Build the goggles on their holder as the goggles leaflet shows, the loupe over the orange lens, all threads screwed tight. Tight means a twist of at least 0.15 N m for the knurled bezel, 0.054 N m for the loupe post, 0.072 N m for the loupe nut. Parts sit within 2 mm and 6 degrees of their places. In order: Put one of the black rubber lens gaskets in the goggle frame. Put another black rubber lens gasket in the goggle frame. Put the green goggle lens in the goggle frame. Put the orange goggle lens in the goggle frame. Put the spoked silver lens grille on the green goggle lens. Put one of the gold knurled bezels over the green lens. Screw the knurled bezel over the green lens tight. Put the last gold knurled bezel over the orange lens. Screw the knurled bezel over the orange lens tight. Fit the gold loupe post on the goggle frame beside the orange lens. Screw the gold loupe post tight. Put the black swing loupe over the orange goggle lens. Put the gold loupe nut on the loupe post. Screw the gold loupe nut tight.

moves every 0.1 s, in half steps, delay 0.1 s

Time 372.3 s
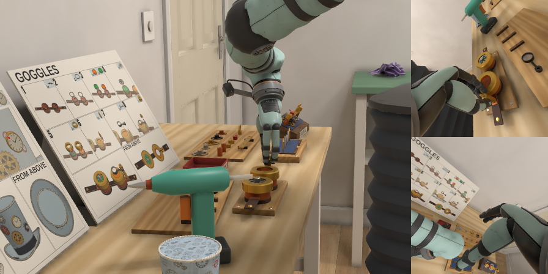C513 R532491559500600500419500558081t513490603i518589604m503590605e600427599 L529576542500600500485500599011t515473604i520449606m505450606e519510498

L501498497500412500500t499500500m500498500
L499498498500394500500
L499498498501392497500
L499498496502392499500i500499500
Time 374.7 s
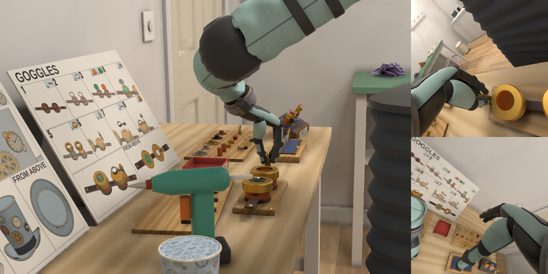C513 R532491559500600500419500558081t513490603i518589604m503590605e600427599 L528577541499600501404499470003t514468605i521453605m505452606e509515467

L504498501497610499500
L504498501498608501500
L504498501501608502500
L504498501498610501500t498488496
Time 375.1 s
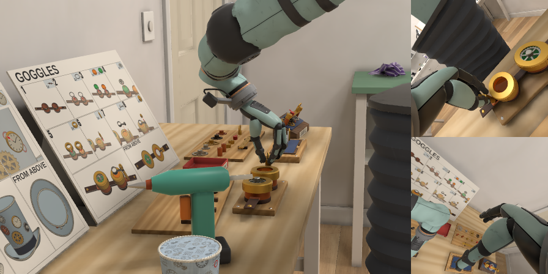C513 R532491559500600500419500558081t513490603i518589604m503590605e600427599 L528577542500600501409500541003t514468605i521453605m505452605e512512483

L504498501499610503500
L504498501499608503500
L504498499499600503500t498491497i499504499m500504499
L504496499498564501500t500497499i500502499m500502499
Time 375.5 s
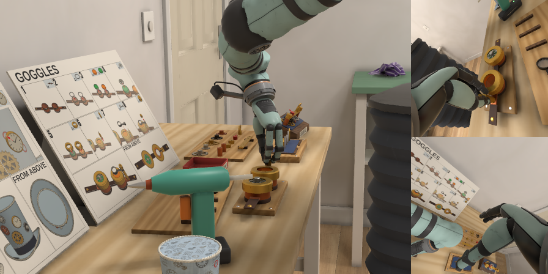C513 R532491559500600500419500558081t513490603i518589604m503590605e600427599 L529577542500600501476499597003t514468605i521453605m505452606e518509498

L504496499500518500500t500501500i500499500m500499500
L504498499500462500500t500501500i500499500
L501498497500414500500t500502500i499498500m500498500
L499496498500394500500t500502500i500498500m500498500
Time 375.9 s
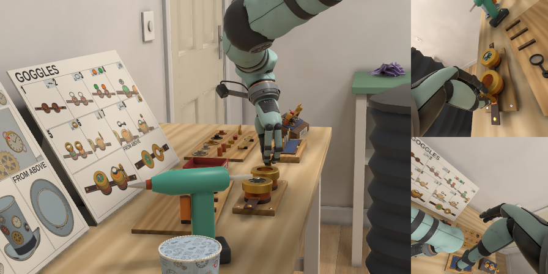C513 R532491559500600500419500558081t513490603i518589604m503590605e600427599 L529577542500600500454500589007t514470605i521450606m505451606e517509496

L499496498500392500500t500505500i500496500m500496500
L501498497502392499500t499504499i499497499m500498499
L501498497502392499500t499502499
L501498496502390499500i499500500
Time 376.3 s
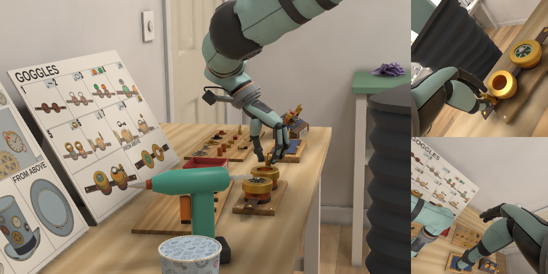C513 R532491559500600500419500558081t513490603i518589604m503590605e600427599 L529577542499600500407499536014t514474605i520447605m505448605e513511487

L501498496502390499500
L499496498502392499500t499500500
L501496497502392499500
L503498497502392499500
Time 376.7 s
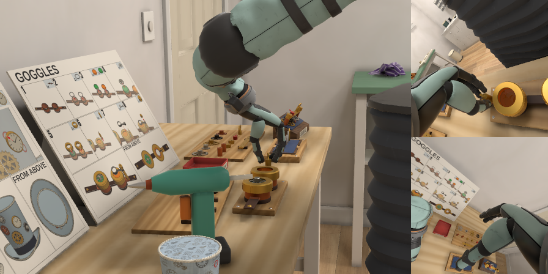C513 R532491559500600500419500558081t513490603i518589604m503590605e600427599 L528576542499600499411499455014t513474604i520447605m505448605e509515466

L503498497502392499500
L506498498504392499500e524530436
L506496498504400499500t500498500i500503500m501502501
L503494501504438501500t500495500i500505500m501504501
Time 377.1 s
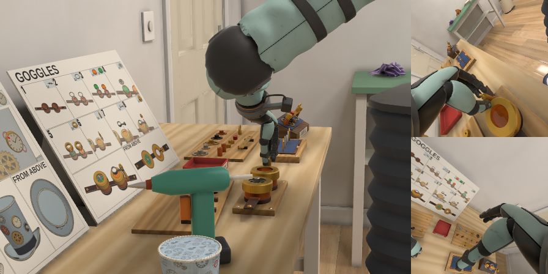C513 R532491559500600500419500558081t513490603i518589604m503590605e600427599 L529577541501600499472499404014t513474604i520447605m505448605e511519450

L503496501i500505500m500505500
Lt500496500i500506500m500506500
L502498499501502502500t500501500i500502500m500506500
Lt500497499i500502499m500501499
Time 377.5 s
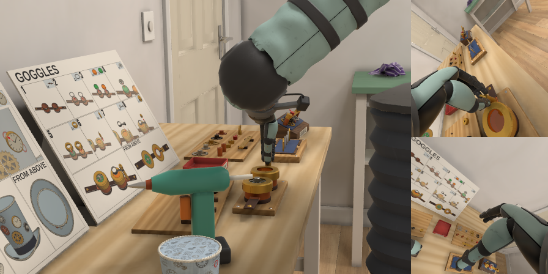C513 R532491559500600500419500558081t513490603i518589604m503590605e599427599 L529576541500600501490501401006t512471605i520452606m506453606e515523446

L502498499500502500500t501492497i499504498m499502498
Lt501488496i499505498m499502497
Lt501491498i499504499
L502498499500508500500m500502499
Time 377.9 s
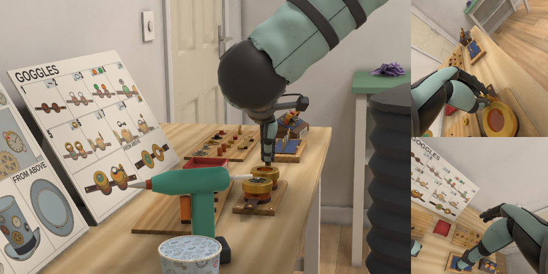C513 R532491559500600500419500558081t513490603i518589604m503590605e599427599 L529576541500600501489501401004t513470604i520452606m505454605e515523446

L504500499498546501500i499505498
L502500499498586501500i499506498e459450542
L501500502498604501500
L503498501500608500500t501492497m500503499
